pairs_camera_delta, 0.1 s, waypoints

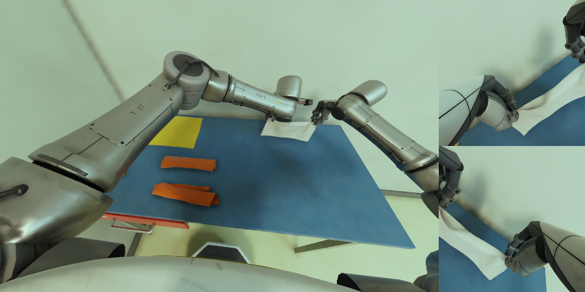R 461 -115 696, 0 64 77, 9 -77 63, 0, tips 18 45 132, 25 60 134, 6 61 134, -11 57 131. L 261 -134 711, 0 65 76, -14 75 -64, 1, tips 18 -45 132, 25 -62 135, 7 -63 135, -11 -58 132. Base. Head 6 50. Camera 736, 0 -64 -77

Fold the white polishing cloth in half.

R: position x=+0 y=+18 z=-2 thumb thumb_x=+0 thumb_y=+7 thumb_z=-3 index index_x=-1 index_y=-5 index_z=-2 middle middle_x=+0 middle_y=-1 middle_z=-1 ring ring_x=+0 ring_y=+1 ring_z=+0 | L: position x=+0 y=+18 z=-2 grip=-1 thumb thumb_x=+0 thumb_y=-7 thumb_z=-3 index index_x=-1 index_y=+6 index_z=-2 middle middle_x=+0 middle_y=+4 middle_z=-1 ring ring_x=+0 ring_y=+0 ring_z=+0 | base forward=+1 left=+0 turn_left=+0.0 | head pan=+0.1 tilt=+0.0
